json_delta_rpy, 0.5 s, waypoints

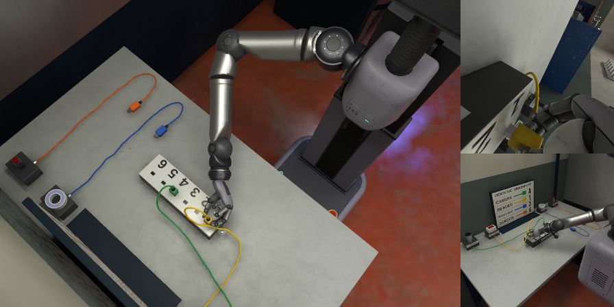R 575 -143 80, 90 1 -44, -2 100 -1, 17, tips 12 24 104, 20 53 105, 5 53 105, -8 36 46. Base. Camera 812 52 1281, -33 -22 -92, -66 75 6

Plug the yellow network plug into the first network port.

{"arm": {"position": {"x": -0.4, "y": -5.6, "z": -20.0}, "rotation": {"roll": 2.5, "pitch": 0.0, "yaw": -1.1}, "grip": 0.03, "thumb": {"thumb_x": 2.9, "thumb_y": 26.0, "thumb_z": -9.5}, "index": {"index_x": -2.0, "index_y": -13.0, "index_z": -4.0}, "middle": {"middle_x": -0.8, "middle_y": -12.4, "middle_z": -5.4}, "ring": {"ring_x": 0.0, "ring_y": 0.0, "ring_z": -0.1}}, "base": {"forward": 0.0, "left": -0.1, "turn_left": 0.0}}
